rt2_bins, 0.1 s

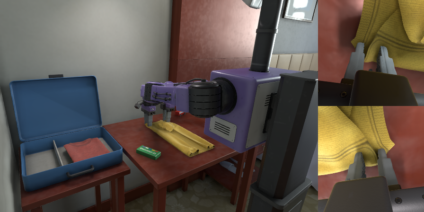R 638 -45 76, -3 4 -100, 100 0 -3, 24. L 643 92 76, -2 0 -100, -100 -1 2, 24. Base. Camera -354 710 587, 78 -54 -32, -56 -83 4

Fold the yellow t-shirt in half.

0 127 128 128 128 127 128 218 127 128 128 128 128 128 217 128 128 128
